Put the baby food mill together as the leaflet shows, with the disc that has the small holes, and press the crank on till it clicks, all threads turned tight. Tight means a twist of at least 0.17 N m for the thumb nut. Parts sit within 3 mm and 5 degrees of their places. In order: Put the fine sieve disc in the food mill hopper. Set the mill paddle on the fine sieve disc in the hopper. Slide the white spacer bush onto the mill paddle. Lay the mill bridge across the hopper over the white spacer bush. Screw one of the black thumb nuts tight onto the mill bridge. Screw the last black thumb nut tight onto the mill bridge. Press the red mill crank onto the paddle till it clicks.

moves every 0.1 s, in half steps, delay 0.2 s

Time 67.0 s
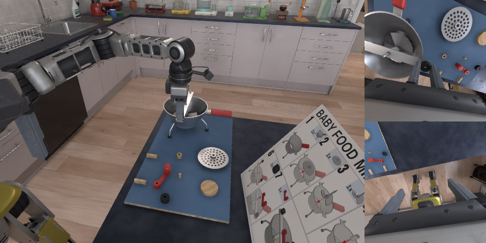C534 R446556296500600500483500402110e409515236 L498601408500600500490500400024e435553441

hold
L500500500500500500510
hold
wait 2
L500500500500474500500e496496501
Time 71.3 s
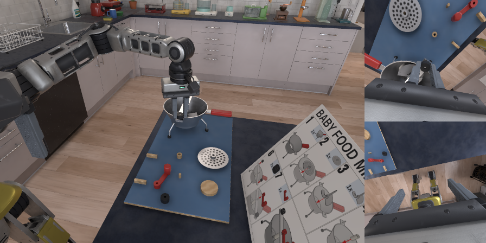C534 R446556296500600500483500402110e409515236 L498601407500600500402500480023e434548440

L500500500500608500500
L501500502500610500500e500502500
L501500502500610500500
L500500500500610500500
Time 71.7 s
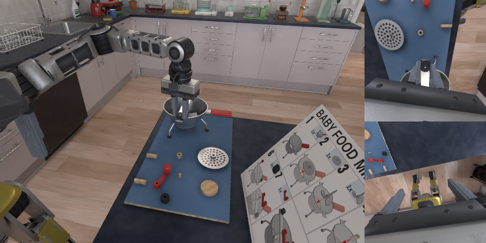C534 R446556296500600500483500402110e409515236 L498601407500600500409500542023e434549440

L500500500500610500500
L500500500500610500500e500500500
L500500500500612500500
L500500500500612500500
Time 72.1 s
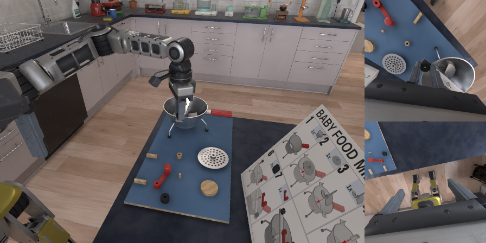C534 R446556296500600500483500402110e409515236 L498601408500600500480500598023e434550440

L500500500500610500500
L500500500500610500500e502500499
L500500500500610500500
L500500500500610500500
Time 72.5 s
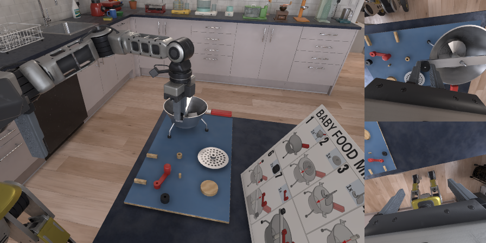C534 R446556296500600500483500402110e409515236 L498601408500600500559500580023e434551441

L500500500500610500500
L500500500500612500500e500502500
L500500500500612500500
L500500500500610500500
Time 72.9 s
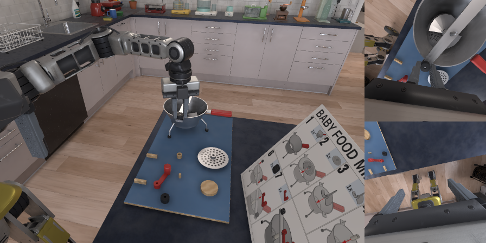C534 R446556296500600500483500402110e409515236 L498601408500600500600500510023e434552441

L500500500500610500500e502502499
L500500500500610500500
L500502500500610500500
L500502500500610500500e500500500
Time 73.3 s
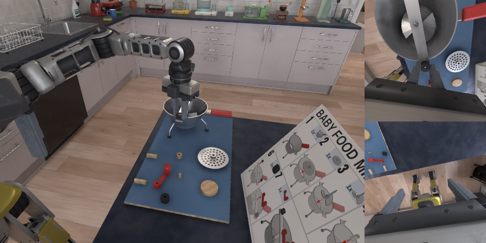C534 R446556296500600500483500402110e409515236 L498602408500600500574500433023e434552441

L500502500500610500500
L500502500500602500500
L500502500500584500500
L500502500500558500500
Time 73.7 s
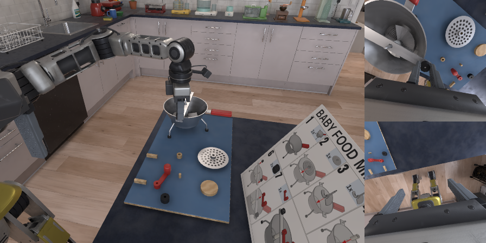C534 R446556296500600500483500402110e409515236 L498602408500600500502500400023e434553441

L500500500500528500500
hold
hold
hold
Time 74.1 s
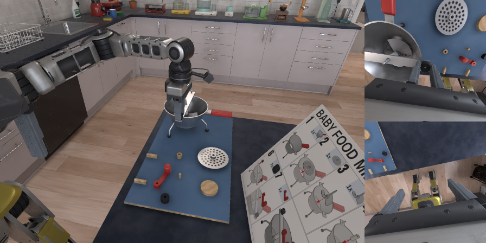C534 R446556296500600500483500402110e409515236 L498602408500600500470500405023e435554441

hold
L503500497499504498515
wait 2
L500500500
L500488500e499490498
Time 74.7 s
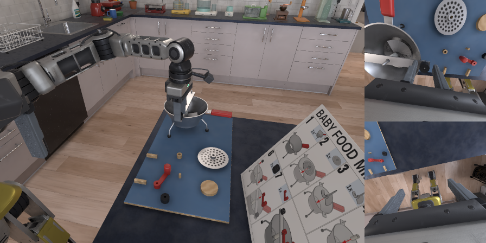C534 R446556296500600500483500402110e409515236 L498602408500600500468500405038e435554441

L500468500e499482496
L496464478500484500500
L490478443500454500500
L487498414500428500500
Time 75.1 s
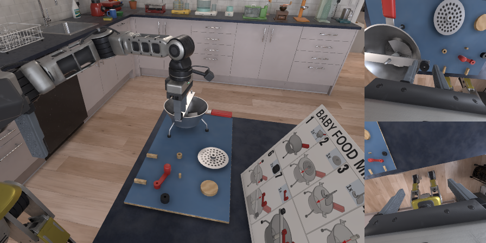C534 R446556296500600500483500402110e409515236 L498598408500600500468500405038e435552441

L486512404500410500500e529484469
L485520409498400501500e528484467
L485522415498396501500e528486465
L486526419500396500500e529488463
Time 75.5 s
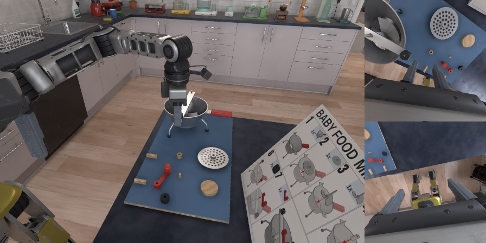C534 R446556296500600500483500402110e409515236 L496597391500600500516500401038e439549436

L487526423500396500500e530488458
L487528423498396501500e529488457
L487530423498396501500e530486450
L488536418500396500500
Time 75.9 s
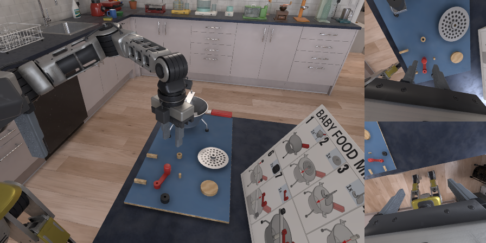C534 R446556296500600500483500402110e409515236 L493602373500600501581500441038e446546427

L487542414500398500500
L489548424498412501500
L491550444498434501500e523506454
L495540466500458500500
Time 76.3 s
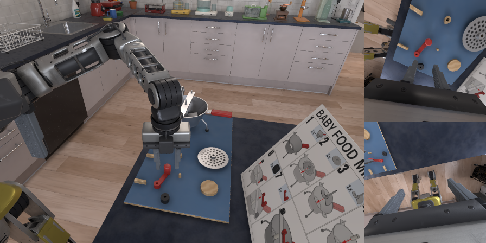C534 R446556296500600500483500402110e409515236 L490610355500600501599500515038e453544415

L497522482499478498500
L498508494
L499502498500498500500
hold
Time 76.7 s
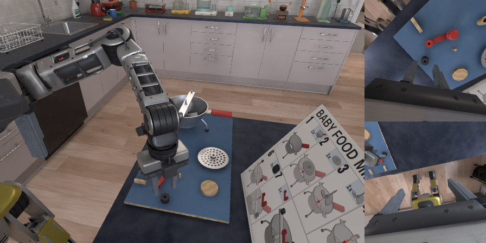C534 R446556296500600500483500402110e409515236 L489619346500600500588500548038e457545408

hold
hold
hold
L500514500
L500530500
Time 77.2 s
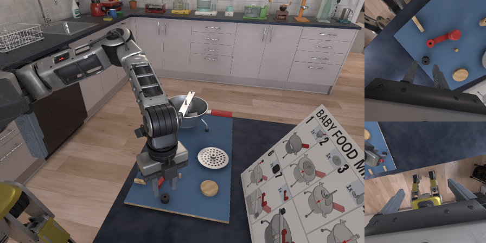C534 R446556296500600500483500402110e409515236 L489619346500600500587500549038e457545408

L502536501
L502532501
L500524500
L500518500
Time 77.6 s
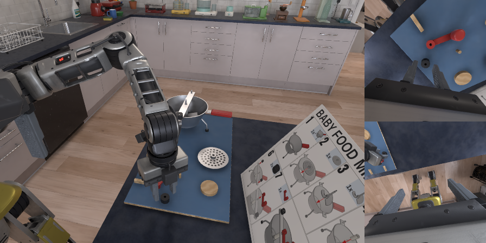C534 R446556296500600500483500402110e409515236 L489623346500600500587500549038e458548407

hold
hold
hold
L500500500500500500462
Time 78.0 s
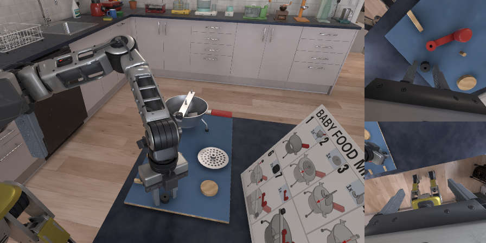C534 R446556296500600500483500402110e409515236 L489628346500600500587500549038e458550407

hold
hold
hold
L500494500
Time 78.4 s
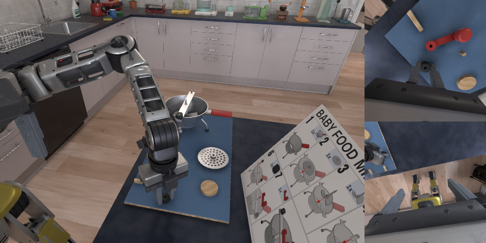C534 R446556296500600500483500402110e409515236 L489628346500600500587500549024e458550407

L500482500
L502462506500490500500
L502442516500472500500e484468517
L506432536500450500500e475460530
L510430559500432500500e469464544
